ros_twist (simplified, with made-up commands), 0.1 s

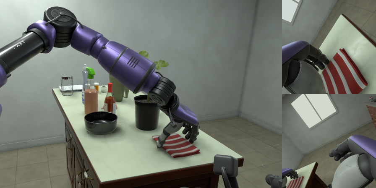R 636 -22 242, 21 90 -37, 97 -23 0, 168, tips 26 -19 216, 37 182 218, 7 183 219, -22 184 213, -49 181 180. L 886 559 28, -1 38 -92, -100 -2 1, 147, tips 26 1 218, 36 -174 219, 7 -168 219, -22 -166 213, -48 -168 186. Camera 286 -315 555, 40 87 -28, 91 -41 4

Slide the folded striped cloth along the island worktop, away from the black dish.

right_twist: {linear: {x: 0.000, y: 0.000, z: 0.000}, angular: {x: 0.00, y: 0.00, z: 0.00}}
right_gripper: {position: 0.168}
right_thumb: {thumb_x: 0.000, thumb_y: 0.000, thumb_z: 0.000}
right_index: {index_x: 0.000, index_y: 0.000, index_z: 0.000}
right_middle: {middle_x: 0.000, middle_y: 0.000, middle_z: 0.000}
right_ring: {ring_x: 0.000, ring_y: 0.000, ring_z: 0.000}
right_little: {little_x: 0.000, little_y: 0.000, little_z: 0.000}
left_twist: {linear: {x: 0.133, y: 0.005, z: 0.000}, angular: {x: 0.00, y: 0.00, z: 0.00}}
left_gripper: {position: 0.132}
left_thumb: {thumb_x: 0.000, thumb_y: 0.000, thumb_z: 0.000}
left_index: {index_x: 0.000, index_y: 0.000, index_z: 0.000}
left_middle: {middle_x: 0.000, middle_y: 0.000, middle_z: 0.000}
left_ring: {ring_x: 0.000, ring_y: 0.000, ring_z: 0.000}
left_little: {little_x: 0.000, little_y: 0.000, little_z: 0.000}
